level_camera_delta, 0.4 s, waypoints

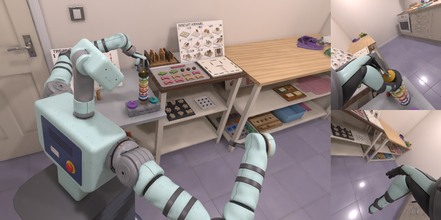R 380 674 517, 0 100 0, 63 0 78, 81, tips 13 -10 103, 18 89 104, 3 90 105. L -76 653 1076, 15 93 -33, -94 3 -34, 21, tips 12 -16 104, 13 -62 106, 5 -37 54. Base. Camera 942, 5 65 75, 100 -8 0

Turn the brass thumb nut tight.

R500500500500500500500t500500500i500500500 L500501498500416501507t500504500i500495499m500501507 B500500500
